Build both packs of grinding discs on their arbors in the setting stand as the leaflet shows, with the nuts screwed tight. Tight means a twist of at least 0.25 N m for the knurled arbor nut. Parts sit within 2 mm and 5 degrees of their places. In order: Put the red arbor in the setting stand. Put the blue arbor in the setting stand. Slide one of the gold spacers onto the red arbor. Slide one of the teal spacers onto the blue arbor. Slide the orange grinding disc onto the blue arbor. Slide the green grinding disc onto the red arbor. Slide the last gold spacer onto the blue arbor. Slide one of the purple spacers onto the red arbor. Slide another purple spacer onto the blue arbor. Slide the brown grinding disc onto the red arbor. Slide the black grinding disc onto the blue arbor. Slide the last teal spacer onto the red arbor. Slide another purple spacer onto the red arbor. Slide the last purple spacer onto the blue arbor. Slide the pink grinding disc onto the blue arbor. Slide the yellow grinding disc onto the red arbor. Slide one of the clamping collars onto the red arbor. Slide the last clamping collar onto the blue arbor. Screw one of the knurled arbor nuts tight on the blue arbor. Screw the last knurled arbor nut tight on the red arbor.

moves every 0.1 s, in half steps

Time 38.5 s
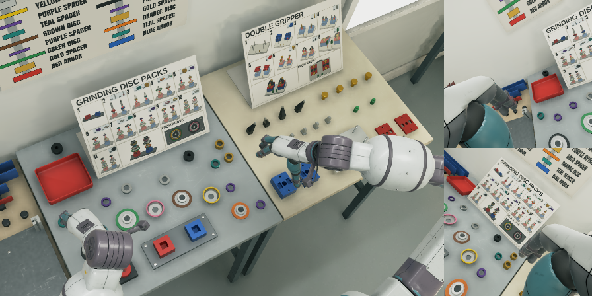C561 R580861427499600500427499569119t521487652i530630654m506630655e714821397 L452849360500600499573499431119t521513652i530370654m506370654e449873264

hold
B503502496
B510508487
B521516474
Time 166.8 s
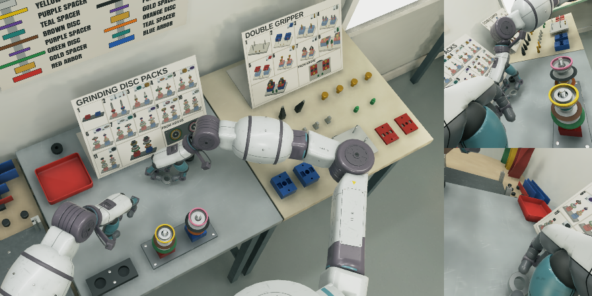C561 R497915439499598482400499500015t524532634i526581635m508554585e636860434 L468884384514599493453500412029t525476634i525408635m509445593e404852264

R532426446e536466491 L398518536502498507500
R538422438m500500496e539462488 L400518542
R540422432e543464486 L403520549502498504500
R543424429i502487494m500501497e544460484 L407522556502498504500
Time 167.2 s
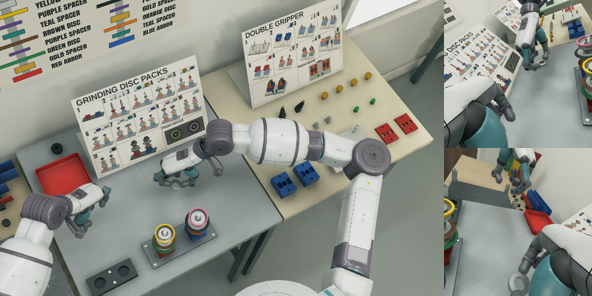C561 R505898424498598483400498500015t524532634i526581635m508554580e644853432 L444888394511599495454500411029t525476634i525408635m509445593e404855266

R545430426 L412526563501498506500
R545430426 L416524568502498507500e504502552
R546434422 L422524573e506502559
R546438422 L425524578503496505500e509502562
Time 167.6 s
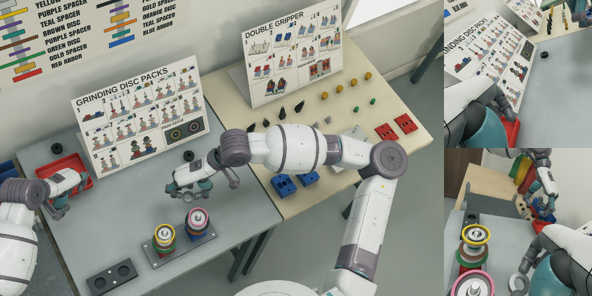C561 R515884408498598483400498500015t524532634i526581635m508555579e653846428 L427893408509599495455500411029t525476634i525408635m509445593e405856277

R544450425 L433526585503496505500e512504577
R539466434498498499500 L438528589502498507500e517506584
R530494454 L445534592502498507500e520512589
R515506476 L450528599e527504590
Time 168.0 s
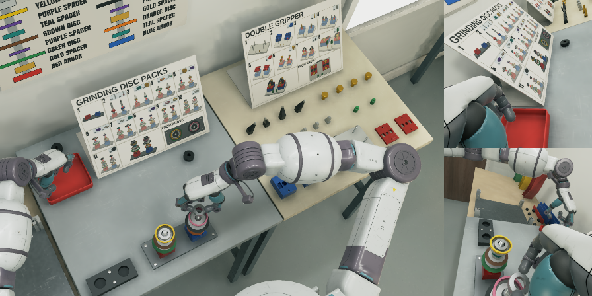C561 R522878397499599483400499499015t524532634i526581635m508555579e660842425 L414898426507600497457500410029t525476634i525408635m509445593e408858294

R506514489 L457534599503498505500
L462532603502498507500
L469534604502496507500
L476534602
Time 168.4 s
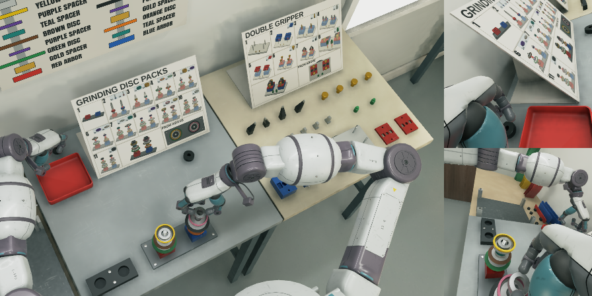C561 R523880396499598482400499499015t524532634i526581635m508555579e661842424 L406905444505600497458500409029t525476634i525408635m509445593e416861316

L484536595505498507500e558510602
L490538582504498508500e559508592
L494530557e546508564
L501524534
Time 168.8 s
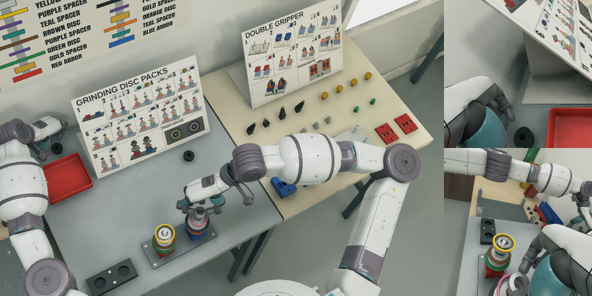C561 R523880396499598482400499499015t524532634i526581635m508555579e661843424 L402912461502600499459500409029t525476634i525408635m509445593e428863335

L500514516502498504500
L502504507
hold
hold
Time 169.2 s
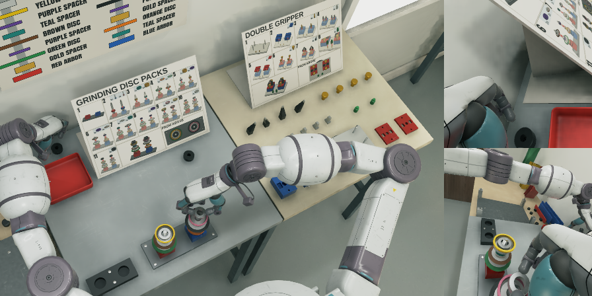C561 R523880396499598482400499499015t524532634i526581635m508555579e661843424 L403914462501600499460500409029t525476634i525408635m509445593e430864337

R500500500
hold
R498504499 L502510501500508500500
R497512500 L502528504500520500500
R497522500 L503540505500524500500
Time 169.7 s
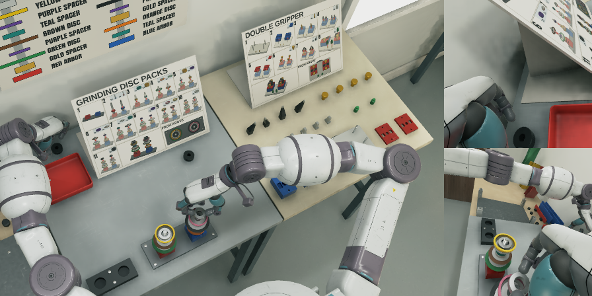C561 R522881395499598482400499499015t524532634i526581635m508555579e661843425 L403916462500600500454500411029t525476634i525408635m509445593e432866340

R499526502 L502540504
R499522502 L500526500
R498514499 L500516497500500500500
R500506497
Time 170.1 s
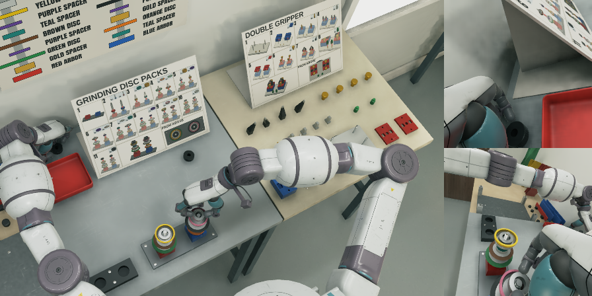C561 R522885396499598482400499499015t524532634i526581635m508555579e660845425 L403922463501600500448500414029t525476634i525408635m509445593e435869343

L500504500
hold
hold
hold
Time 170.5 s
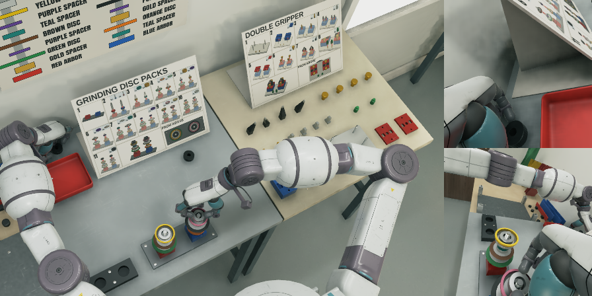C561 R522885396499598482400499499015t524532634i526581635m508555579e661845425 L403923463501600500448500414029t525476634i525408635m509445593e435869343

R500500500t501507497i501494498 L500498500500498500500t499497500i500504500
Rt500499500i500499500 Lt500496500i501505500
Ri500501500 L500500500i501505500
Rt500499500 Lt500496500i501505500
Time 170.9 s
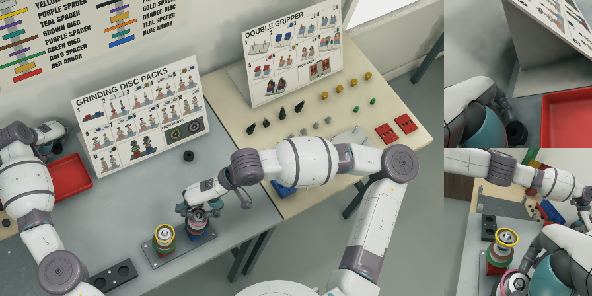C561 R522885396499598482400499499016t524531634i526582635m508555579e661845425 L403922463501600500449500414024t524473634i525412635m509445593e435869343

Rt500499500i500502500 Lt500496500i500505500
R500498500t500497500i499504500m500499504 Li500505500
Rt500494499i499507500m500500507 Lt500499500i499500500
R500494503t500493500i499508500m500499509 Lt500498498i501503498m500500499
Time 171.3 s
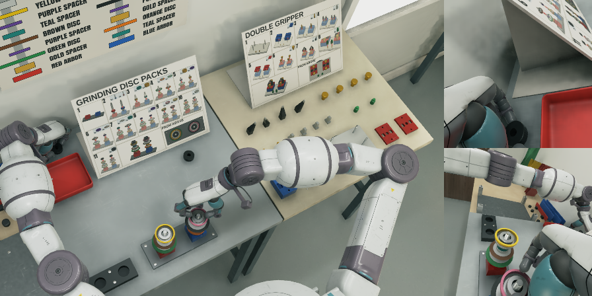C561 R522885396499598482400499499024t524527634i525588635m508554584e661845425 L403922463501600500449500414019t524470634i525416636m509445593e435869343

R497486516502490501500t500496500m500500508 Lt500494497i501507497m500501496
R495478535504480501500m500500506 Lt501490497i502511496
R492490563506470502500 L500496500m500500496
R489508589507464504500t500500499m500500502e476522514 L500490500t501490497i502511496m500500496
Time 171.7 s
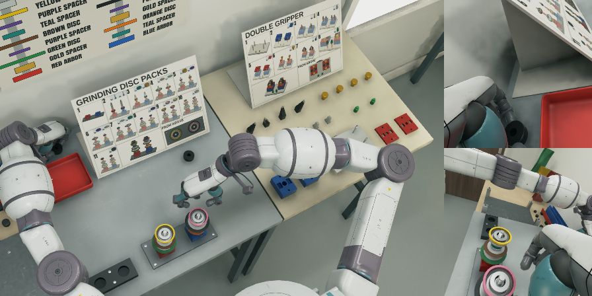C561 R521883405500599486401498483028t524524634i525592635m508554592e658847426 L403922462501600500449500414017t524469633i526418635m509446588e435869343

R488524606507464504500e468528517 L501476496500494500500t501489497m500500496
R486532608506466502500 L506464487500486500500i502511496m500500496
R490536598506468502500e459532518 L508454468500478500500m500500496
R490534588506472502500e459524515 L514452452500474500500e428468402
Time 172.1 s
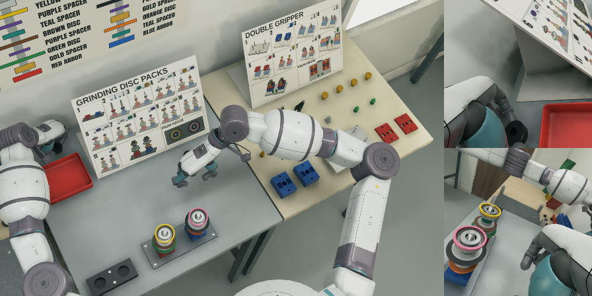C561 R519888425501599489407496462028t524524633i524592635m508554592e651854430 L404916460500600499457499410016t524468633i526417635m509446583e427866334

R490536588506472502500e456522516 L524448437501468498500m500500496e426458388
R489542595509470502500e446524518 L537444424501464498500e434452376
R489552602509468502500e439528517 L544450415501462498500e442454375
R487556601509468502500e432526517 L550454411501462498500m500498499e454450382
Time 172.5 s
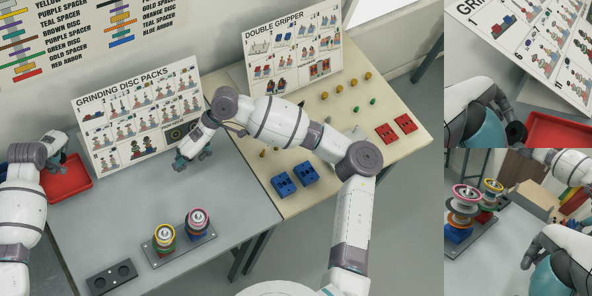C561 R517897445500600494418496443028t524524633i524592635m508554592e641859433 L411906445500600500481500402016t524468633i526417635m509446580e413856309

R488558594509468502500e432526514 L555458411500462497500e464452396
R491560580509470502500e436524512 L561458413500462497500e477454408
R495556560507474501500 L566462417498462499500e485460423
R496546536506480499500 L570464421498462499500e491464436
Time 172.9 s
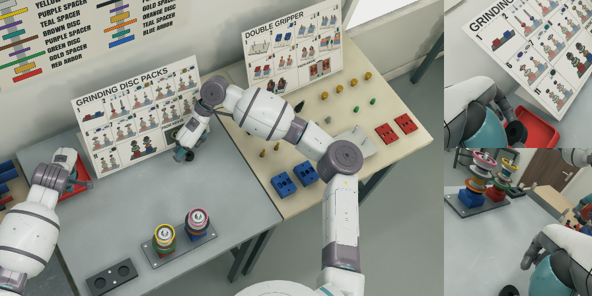C561 R514911463499600498433497426028t524524633i524592635m508554592e628865436 L425897425500600500512500401017t524468634i526417635m509444579e408847289

R497528516506488499500 L574462426498462499500e497464451
L577466429498462499500e501464464
L581468432498462499500e503466477
L585468438497460500500e506464492
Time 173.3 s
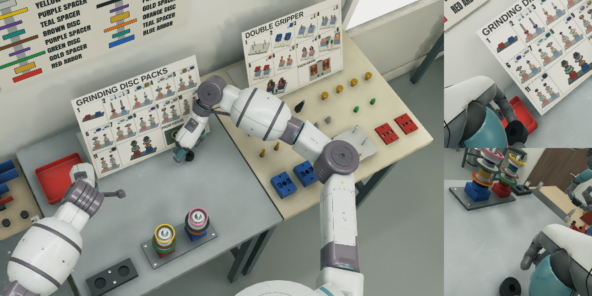C561 R514913464499600500436499423028t524524633i524592635m508554592e626866436 L442890411501600501539501408017t524468634i526417635m509444579e408840279

L588470443497460500500e511462512
L590472450497462500500e515458525
L594472455496462499500
L597476458496460499500e522474565
